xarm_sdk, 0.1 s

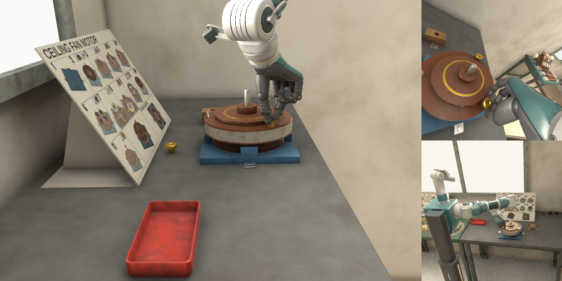R 378 -321 99, 0 1 -100, -60 -80 -1, 13, tips 15 31 125, 23 78 125, 5 39 117, -10 41 66, -21 39 60. Base. Camera 457 462 332, 6 -94 -34, -100 -5 -4
arm.set_servo_cartesian([377.9, -321.3, 99.4, -179.6, 0.5, -36.6])
arm.set_gripper_position(114)
arm.move_thumb(15.2, 30.6, 125.0)
arm.move_index(23.5, 77.8, 125.1)
arm.move_middle(5.0, 39.2, 116.8)
arm.move_ring(-9.8, 40.7, 66.3)
arm.move_little(-21.1, 39.0, 60.0)
base.move(0.0, 0.0, 0.0)

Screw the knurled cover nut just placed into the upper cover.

arm.set_servo_cartesian([378.7, -327.4, 98.3, -180.1, 0.0, -36.7])
arm.set_gripper_position(21)
arm.move_thumb(16.2, 48.6, 119.0)
arm.move_index(23.5, 69.8, 124.1)
arm.move_middle(6.0, 48.2, 121.8)
arm.move_ring(-9.8, 40.7, 63.2)
arm.move_little(-21.1, 39.0, 58.0)
base.move(0.1, 0.2, 0.0)
